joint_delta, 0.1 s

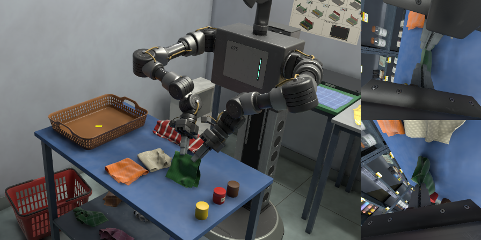R joints 82 12 -98 107 -47 -48 65, 563 55 99, 61 44 -66, -74 1 -67, 3. L joints 99 27 -121 121 -41 -46 74, 563 116 98, 64 -26 -72, -74 0 -67, 4. Torso joints 703. Base. Camera 1591 918 947, -67 -58 -47, -68 73 7

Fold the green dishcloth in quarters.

R499498501503492499508502 L499500499505498494503496 B500500500
